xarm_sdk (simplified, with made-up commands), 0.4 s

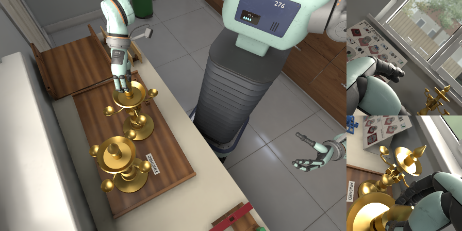R 542 -253 318, -1 6 -100, 93 36 1, 23, tips 14 20 104, 19 56 105, 5 56 105. L 415 291 249, 17 -98 9, -98 -18 -9, 81, tips 13 10 103, 18 -89 104, 3 -89 105. Camera 807 71 829, -43 -24 -87, -53 85 2
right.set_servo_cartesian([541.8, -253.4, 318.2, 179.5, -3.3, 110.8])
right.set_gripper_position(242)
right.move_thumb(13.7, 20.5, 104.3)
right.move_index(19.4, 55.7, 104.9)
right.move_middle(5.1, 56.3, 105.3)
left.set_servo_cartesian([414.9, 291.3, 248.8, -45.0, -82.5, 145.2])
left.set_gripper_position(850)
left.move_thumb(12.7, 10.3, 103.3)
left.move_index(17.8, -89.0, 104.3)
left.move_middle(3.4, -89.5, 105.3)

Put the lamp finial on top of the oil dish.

right.set_servo_cartesian([541.4, -253.8, 317.2, 179.8, -2.9, 96.2])
right.set_gripper_position(83)
right.move_thumb(14.9, 34.4, 100.5)
right.move_index(18.5, 49.3, 103.0)
right.move_middle(5.0, 48.6, 102.5)
left.set_servo_cartesian([414.6, 291.3, 248.9, -45.1, -82.5, 145.2])
